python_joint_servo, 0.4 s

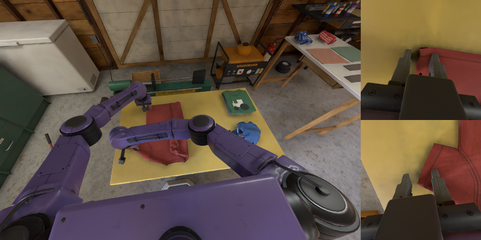R joints 67 -21 80 62 -92 -88 115, 391 225 19, 17 8 -98, 0 -100 -8, 38. L joints 74 15 85 45 -79 -76 54, 671 151 18, 17 -1 -98, -1 -100 1, 36. Torso joints 786. Base. Head -8 58. Camera 119 -9 688, 53 -7 -85, -14 -99 0
right.servo_j([1.178, -0.366, 1.394, 1.083, -1.609, -1.539, 2.008])
right.gripper.move(0.038)
left.servo_j([1.298, 0.262, 1.491, 0.783, -1.374, -1.331, 0.947])
left.gripper.move(0.036)
torso.move(0.786)
base.move(0.000, 0.000, 0.000)
head.move(-0.138, 1.011)

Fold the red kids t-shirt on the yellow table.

right.servo_j([1.174, -0.368, 1.391, 1.075, -1.612, -1.530, 2.002])
left.servo_j([1.293, 0.256, 1.490, 0.772, -1.375, -1.324, 0.940])
